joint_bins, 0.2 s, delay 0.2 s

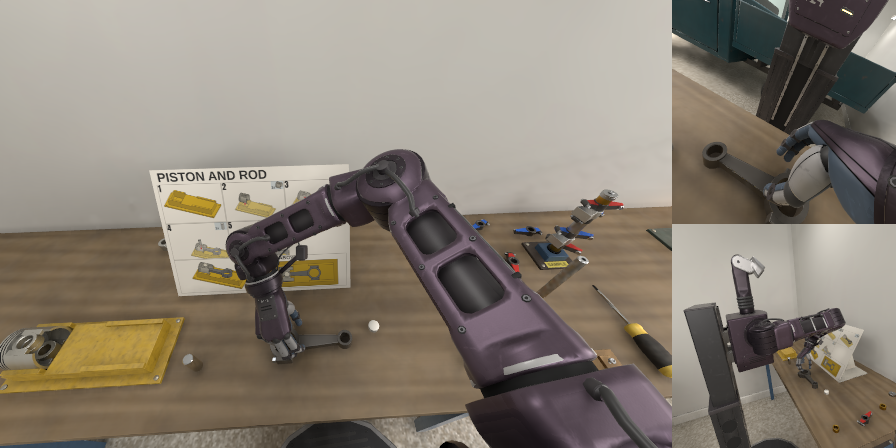R joints 93 -2 -120 86 -46 81 82, 321 40 65, -2 -31 -95, -100 6 1, 36, tips 13 15 105, 20 63 105, 5 64 105, -9 33 55, -18 33 50. Torso joints 646. Base. Camera 131 -11 568, 68 -9 -72, -13 -99 0

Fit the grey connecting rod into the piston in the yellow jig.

117 130 130 124 118 129 129 115 128 128 128 128 128 128 128 128 128 128 128 128 128 128 128 126 128 128 128
